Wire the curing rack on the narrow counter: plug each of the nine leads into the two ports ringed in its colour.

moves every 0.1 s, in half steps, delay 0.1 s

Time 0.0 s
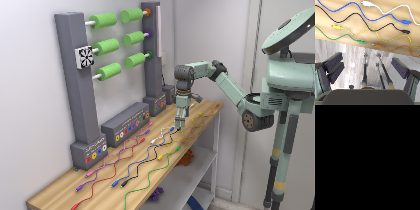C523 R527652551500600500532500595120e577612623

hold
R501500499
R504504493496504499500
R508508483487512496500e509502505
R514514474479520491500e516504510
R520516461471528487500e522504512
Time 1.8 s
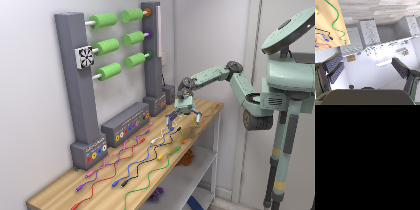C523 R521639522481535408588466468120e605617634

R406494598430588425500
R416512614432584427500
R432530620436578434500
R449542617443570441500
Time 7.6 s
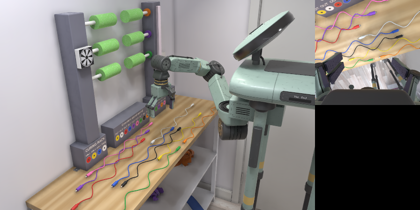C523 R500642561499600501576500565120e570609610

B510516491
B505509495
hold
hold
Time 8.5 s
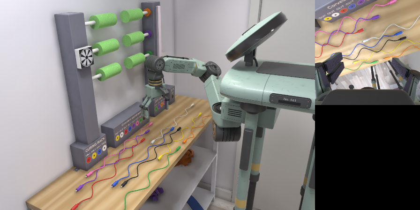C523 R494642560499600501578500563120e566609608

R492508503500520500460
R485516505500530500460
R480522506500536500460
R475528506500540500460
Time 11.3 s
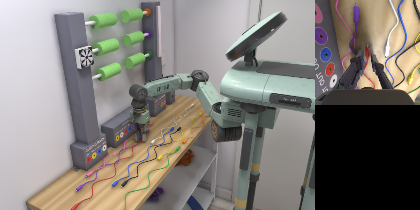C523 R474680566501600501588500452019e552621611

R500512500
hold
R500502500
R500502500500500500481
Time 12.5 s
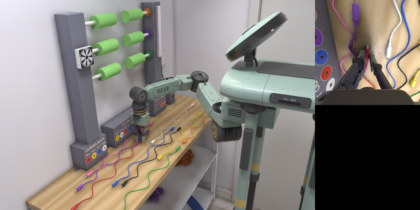C523 R474682566500600501588500452012e552622611

R500452500501498499500
R500424500500488500500
R499412499500478500500
R499428499500468500500
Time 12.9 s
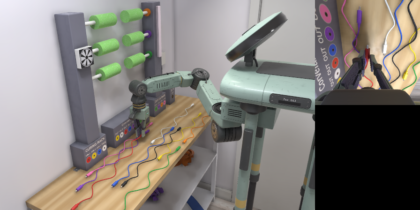C523 R474671566500600501590500457012e552618610

R496452499501462499500
R496480499501460499500
R494492497500460500500e492506500
R496500499500460500500
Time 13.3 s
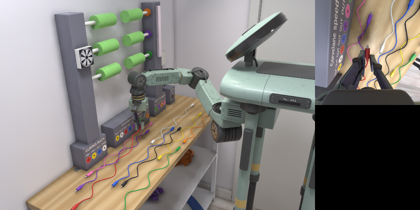C523 R474662566500600502598500482012e551617609

R496500499500462500500
R496502499500462500500
R496500499500462500500
R496500499500460500500
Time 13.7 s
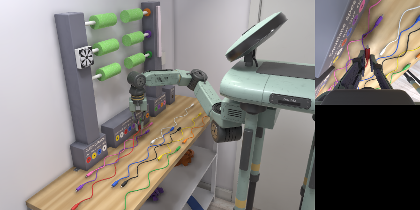C523 R473662565500600502600500509012e549619609

R496500499500460500500
R496500499500460500500e493510502
R496500499500462500500
R496500499500462500500
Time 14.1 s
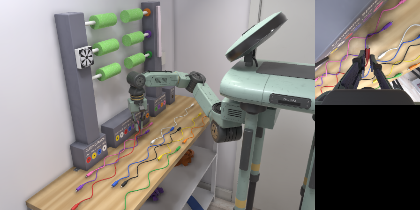C523 R472662565499600501593500537012e547623610

R497502497500460500500e499496499
R497500497500460500500e507478496
R499498499501462501500
R496500499500462500500
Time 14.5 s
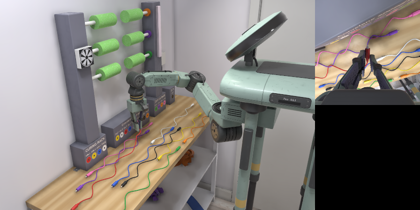C523 R471662565499600501579500561012e547622610

R494502500500460500500
R489510503500460500500
R482520508500462500500e486518500
R475532512500470500500
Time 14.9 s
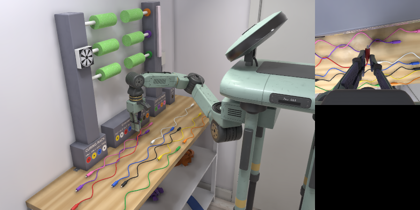C523 R470663565498600501559500581012e546625610

R471538516501478501500
R476532513
R485522507500496500500
R493508504
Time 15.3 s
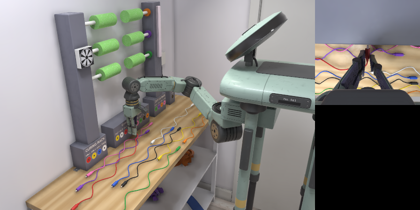C523 R464670567498600501548500588012e543629610

hold
R500500500
hold
R500500500
R494500503
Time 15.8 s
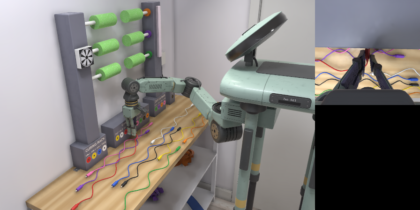C523 R464671568498600501548500588012e542630610

R490500504500498500500
R490500504
R492500503
R492500506501500501500
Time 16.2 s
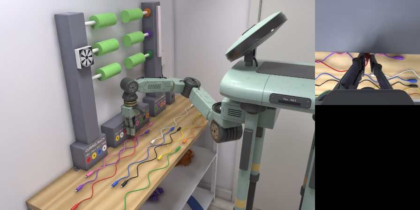C523 R462671569498600501547500588012e541630610

R492502506
R492500506
R489500506501500501500
R487500507502500504500
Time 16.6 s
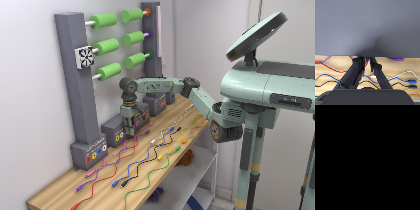C523 R461671569498600501547500588012e540630610

R486500509
R483500509
R482502510503502506500
R483502509
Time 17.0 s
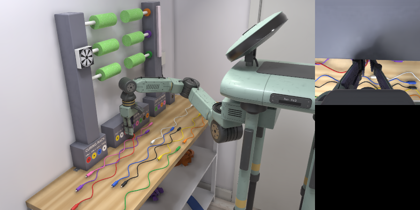C523 R460671570498600501547500588012e540630609

hold
R489500506
R493500504502500504500
R496500502500500503500
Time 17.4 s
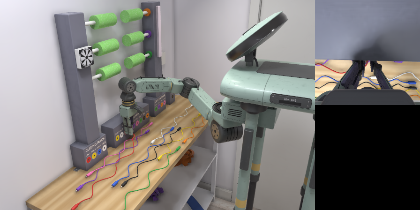C523 R460671570498600501547500588012e539630609

R501500499500500500500
R503500497
hold
hold
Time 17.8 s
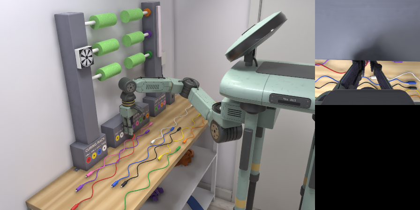C523 R460671570498600502547500588012e539630609

R500500500500500500500
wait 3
R501500499500500500510
R501500499500500500508
hold
